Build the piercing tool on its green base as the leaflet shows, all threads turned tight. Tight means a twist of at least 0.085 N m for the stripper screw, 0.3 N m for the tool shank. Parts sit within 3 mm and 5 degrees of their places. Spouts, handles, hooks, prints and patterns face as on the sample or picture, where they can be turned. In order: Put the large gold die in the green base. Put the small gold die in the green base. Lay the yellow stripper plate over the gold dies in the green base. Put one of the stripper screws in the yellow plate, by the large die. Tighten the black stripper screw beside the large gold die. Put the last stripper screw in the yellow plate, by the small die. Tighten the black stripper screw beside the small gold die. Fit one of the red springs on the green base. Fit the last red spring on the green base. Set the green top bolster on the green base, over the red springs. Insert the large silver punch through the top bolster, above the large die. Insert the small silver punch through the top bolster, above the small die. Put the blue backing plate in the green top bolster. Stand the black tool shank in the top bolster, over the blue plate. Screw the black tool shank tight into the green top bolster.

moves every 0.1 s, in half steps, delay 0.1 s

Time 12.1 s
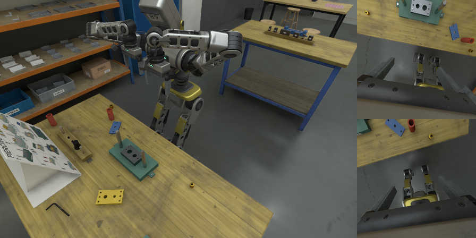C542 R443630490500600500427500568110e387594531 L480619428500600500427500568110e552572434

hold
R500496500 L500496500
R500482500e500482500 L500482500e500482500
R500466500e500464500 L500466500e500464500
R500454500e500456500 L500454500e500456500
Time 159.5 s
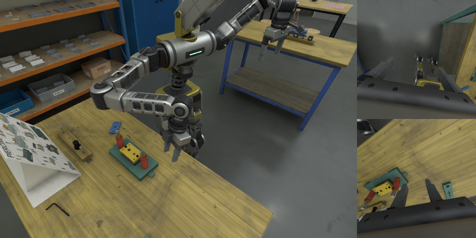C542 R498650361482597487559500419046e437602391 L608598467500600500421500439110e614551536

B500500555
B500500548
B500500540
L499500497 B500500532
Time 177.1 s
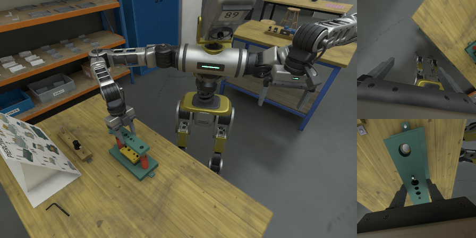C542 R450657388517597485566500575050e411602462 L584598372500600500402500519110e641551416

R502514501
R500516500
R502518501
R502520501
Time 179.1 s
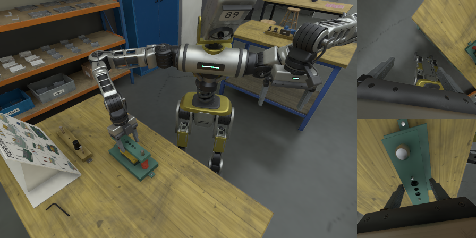C542 R450668388517597485566500575066e412605462 L584598372500600500402500519110e641551416

hold
R500500500
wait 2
R500488500
R499472502
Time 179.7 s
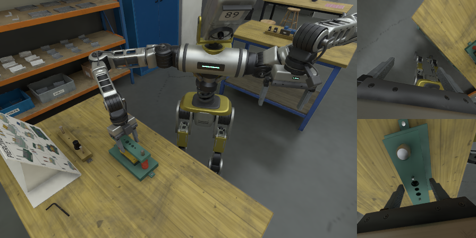C542 R450668388517597485566500575066e412605462 L584598372500600500402500519110e641551416

R496452502
R488436504
R461440514503500502500
R435456526504500505472
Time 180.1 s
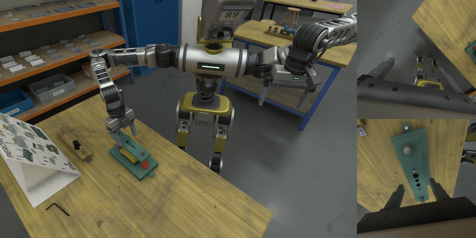C542 R449658389517597485566500575066e411603463 L584598372500600500402500519110e641551416

R417480534504500505500
R406500537504500505500
R403508537504500505500
R403508537504500505500
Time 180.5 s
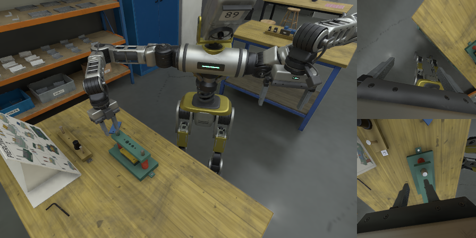C542 R429653396514598488566500575038e411600473 L584598372500600500402500519110e641551416

R402508539506500506500
R402508539506500506500
R403510537506500506500
R403510537503500507500
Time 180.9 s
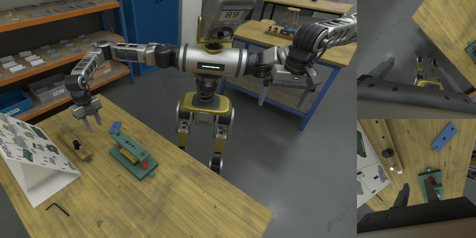C542 R408655405510599492566499575038e412599480 L584598372500600500402500519110e641551416

R402508539503500507500
R402508539506500506500
R403508537506500506500
R404508536503500507500
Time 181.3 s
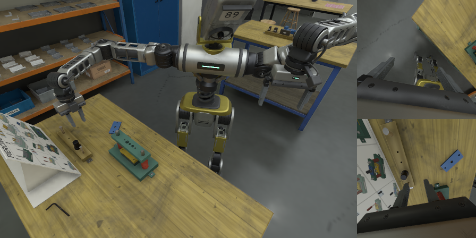C542 R386657413506600495566499575038e412599482 L584598373500600500402500519110e641551416

R403508537503500507500
R403508537506500506500
R409516534506500506500
R419524531503500507500
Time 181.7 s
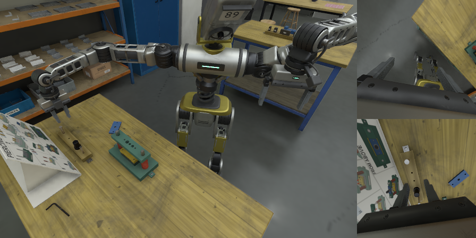C542 R365659422503600499566499575038e412600477 L584598373500600500402500519110e641551416

R443536522
R471544510501500503500e498506476
R490538501e497502486
R498524499
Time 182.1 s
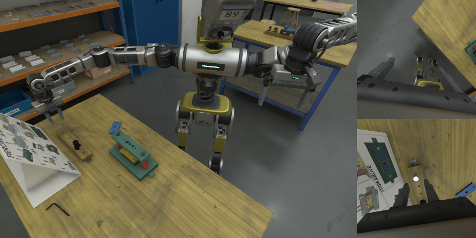C542 R355667426501600500566500575038e411603470 L584597372500600500402500519110e641551416

R500512500
R500504500
hold
hold
hold
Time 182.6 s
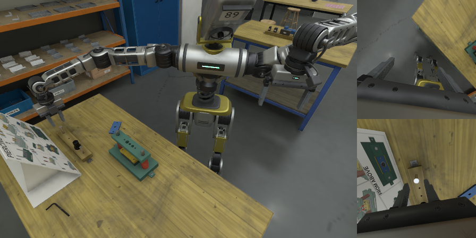C542 R355669426500600500566500575038e411603469 L584598372500600500402500519110e641551416

R500512500
R500522500
R499528497
R501530498502500501500
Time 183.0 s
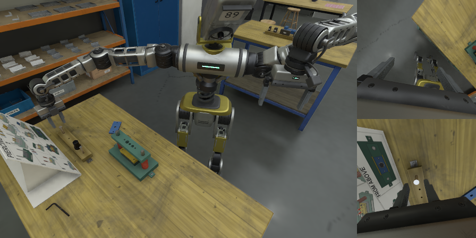C542 R355672426500600500566500575038e411603469 L584598372500600500402500519110e641551416

R500526500
R499518502
hold
R500502500
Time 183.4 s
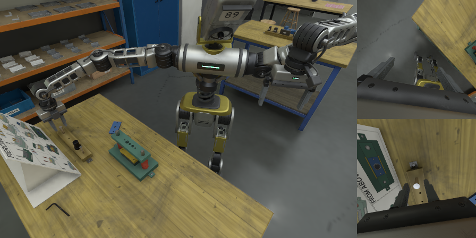C542 R354677426500600500566500575038e411605467 L584598372500600500402500519110e641551416

R500500500500500500462
hold
hold
hold
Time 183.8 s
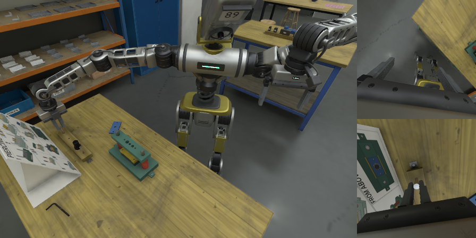C542 R354677426500600500566500575015e411605467 L584598372500600500402500519110e641551416

hold
R500494500
R500488500
R500486500
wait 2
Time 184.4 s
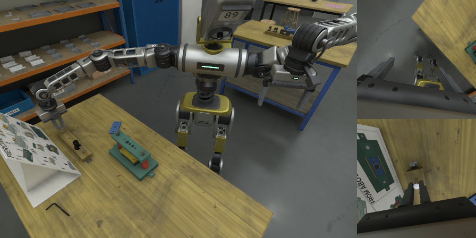C542 R354677426500600501566500575015e411605467 L584598372500600500402500519110e641551416

R500484500498540499500
R501484498498582499500
R501482498499598502500
R501480498499598502500
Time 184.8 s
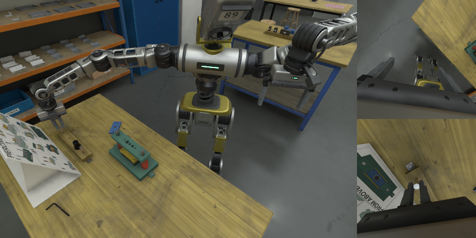C542 R354677426501600500584499554015e411605467 L584597372500600500402500519110e641551416

R501480498499600502500
R501480498499600502500
R498478499499600502500
R498478499499600502500
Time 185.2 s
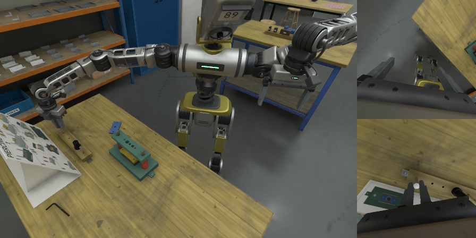C542 R355676426500600501597500475015e411605467 L584597372500600500402500519110e641551416

R498478499499600502500
R498478499498600503500
R498478499498600503500
R500476500499600502500
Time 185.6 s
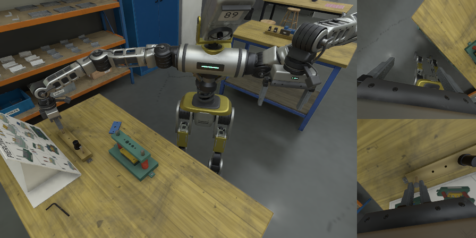C542 R355675425501600500555500417015e411605467 L584598372500600500402500519110e641551416

R501486503500596500500
R500500500500574500500
R499502502503536499500
hold
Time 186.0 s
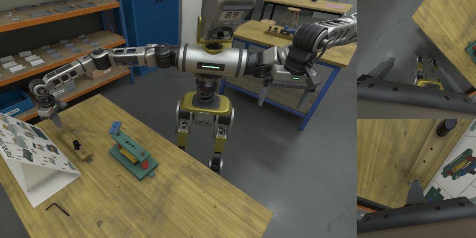C542 R354672425500600500497500400000e411604468 L584598372500600500402500519110e641551416

R503500499500500500500
hold
hold
R500502500 L500500500
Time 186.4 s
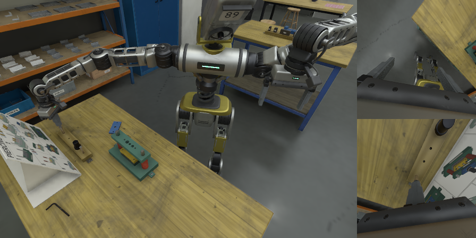C542 R355672425500600500496500400000e411604468 L584598372500600500402500519110e641551416

R501502498500500500530
hold
hold
hold
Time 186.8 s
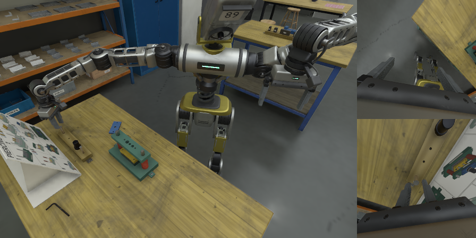C542 R355672425500600500496500400030e411604468 L584598372500600500402500519110e641551416

R500502500
R500506500
R500512500
R500518500
R500520500
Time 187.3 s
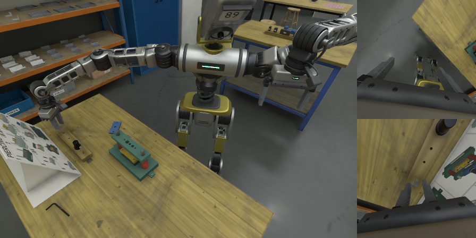C542 R355674425500600500496500400030e411605468 L584598372500600500402500519110e641551416

R500516500
R500510500
R500506500
hold
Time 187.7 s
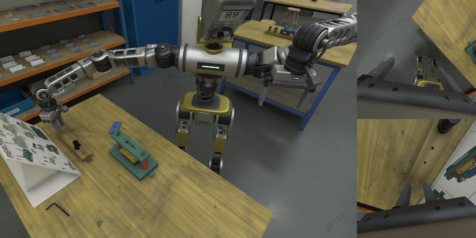C542 R355678425500600500496500400030e411606467 L584598372500600500402500519110e641551416

hold
R500500500500500500470
hold
hold
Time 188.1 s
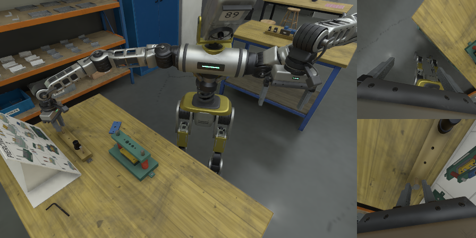C542 R355678425500600500496500400016e411606467 L584598372500600500402500519110e641551416

hold
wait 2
R500496500500458500500
R500494500500414500500
R501492498500396500500
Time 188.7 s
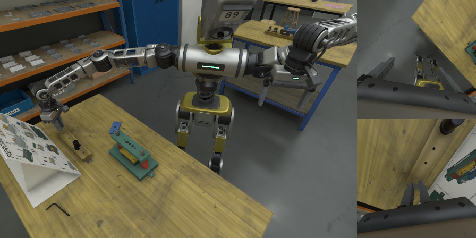C542 R355678425500600500507500400015e411606467 L584598372500600500402500519110e641551416

R501490498500394500500
R501490498500396500500
R500490500498394499500
R500488500499394502500
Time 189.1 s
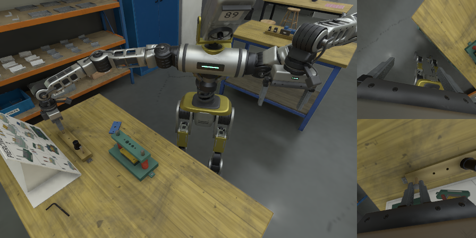C542 R355678425500600500575500434015e411606467 L584598372500600500402500519110e641551416

R500488500499394502500
R502488501500394500500
R502488501500394500500
R502488501500394500500
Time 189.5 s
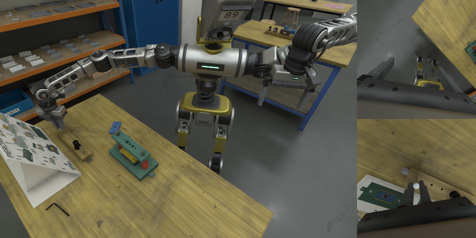C542 R355677425500600500600500505016e411606467 L584598372500600500402500519110e641551416

R501488503500394500500
R499488502499394502500
R499488502499394502500
R499488502501396503500
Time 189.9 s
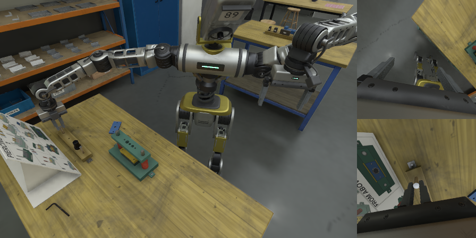C542 R355677425500600500568500574015e411606468 L584598372500600500402500519110e641551416

R498488499501396503500
R500488500500394500500
R501488498500400500500
R501488498500438500500
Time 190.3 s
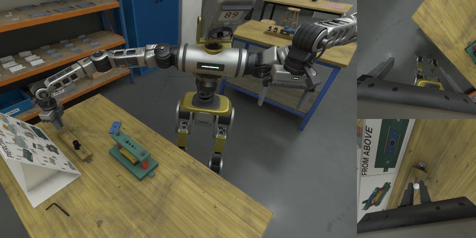C542 R355677425500600500497500600016e411606467 L584598372500600500402500519110e641551416

R503490499499476502500
hold
hold
R500494500
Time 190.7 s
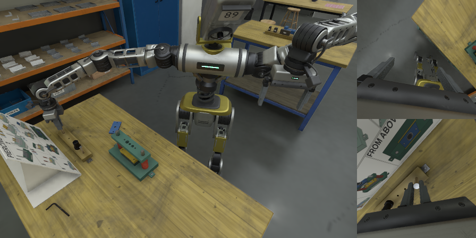C542 R355677425499600500470500595015e411606468 L584598372500600500402500519110e641551416

R500498500498500499511
R500500500
hold
R502504501
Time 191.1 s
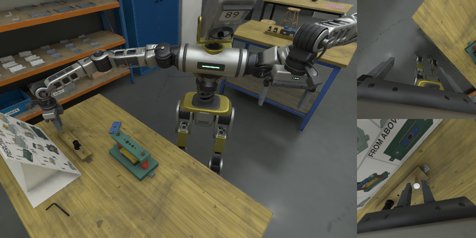C542 R354676425500600499470501595026e411606467 L584598372500600500402500519110e641551416

R502504501
R502510501
R500518500
R500528500
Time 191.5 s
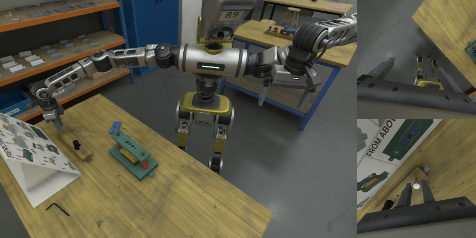C542 R355677425500600499470500595026e411607468 L584598372500600500402500519110e641551416

R500532500e499504486
R500526500e499504486
R498516499
hold
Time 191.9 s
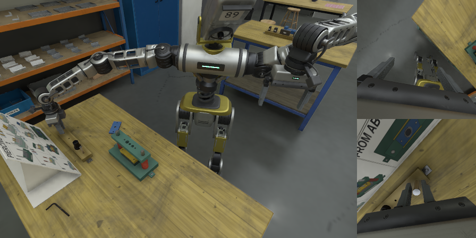C542 R355683425500600499470500595026e412608465 L584598372500600500402500519110e641551416

R500502500
hold
R502500501502500501474
hold
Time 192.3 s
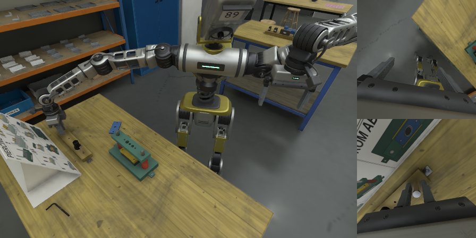C542 R355684425500600499470501595026e412609464 L584598372500600500402500519110e641551416

hold
hold
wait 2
R500496500500544500500
R500492500498590499500
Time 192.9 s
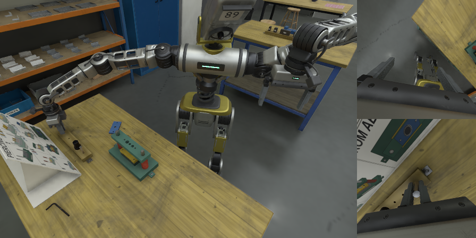C542 R355685425499600500470500595015e412608465 L584598372500600500402500519110e641551416

R498488499498610499500
R500484500500612500500
R500482500500610500500
R500480500500610500500
